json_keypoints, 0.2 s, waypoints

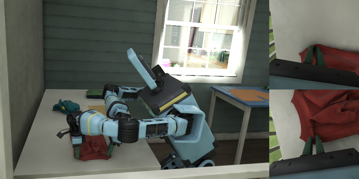R 447 141 819, 34 1 -94, 0 -100 -1, 11. L 612 142 817, -5 1 -100, 0 -100 -1, 10. Base. Camera 665 1361 1514, -26 -93 -26, -97 25 8
{"right": {"points": [406.4, 139.7, 931.5, 447.0, 155.9, 818.7, 447.1, 125.2, 818.5]}, "left": {"points": [618.3, 141.4, 936.8, 611.8, 127.3, 816.8, 611.7, 157.3, 817.1]}, "base": [0.0, 0.0, 0.000]}

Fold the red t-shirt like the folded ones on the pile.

{"right": {"points": [407.2, 137.5, 929.8, 447.3, 152.5, 816.8, 447.3, 124.4, 816.6]}, "left": {"points": [618.2, 139.2, 934.8, 611.7, 126.3, 814.9, 611.6, 153.7, 815.1]}, "base": [-0.1, -0.1, 0.000]}
